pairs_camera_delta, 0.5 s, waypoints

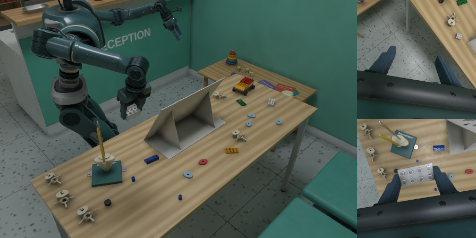R -170 -26 1107, -21 64 74, 73 -41 55, 62. L 4 -514 1876, 53 72 45, -12 59 -80, 78. Base. Camera 1006, 0 -80 -59

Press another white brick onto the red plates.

R: position x=+1 y=-1 z=+1 rotation rx=-0.1 ry=-0.1 rz=+0.0 grip=-10 | L: position x=+1 y=+0 z=+1 rotation rx=-0.1 ry=+0.0 rz=+0.1 | base forward=+125 left=+74 turn_left=+1.1
